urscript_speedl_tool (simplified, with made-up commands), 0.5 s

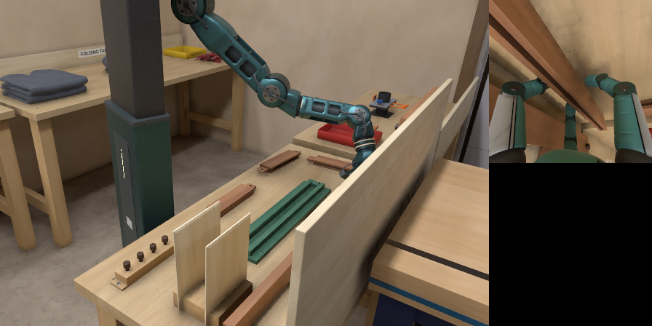R 416 607 1094, 30 95 10, 3 -12 99, 55, tips 0 -36 152, 31 18 152, -31 18 152. Base. Camera 1422, 1 43 90, 100 -3 0

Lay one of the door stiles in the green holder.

speedl(in_tool([0.000, 0.000, 0.001, 0.00, 0.00, 0.00]), a=5)
rq_move(174)
set_thumb([0.000, 0.009, 0.000])
set_index([-0.009, -0.004, 0.000])
set_middle([0.009, -0.004, 0.000])
set_base([0.000, 0.000, 0.000])
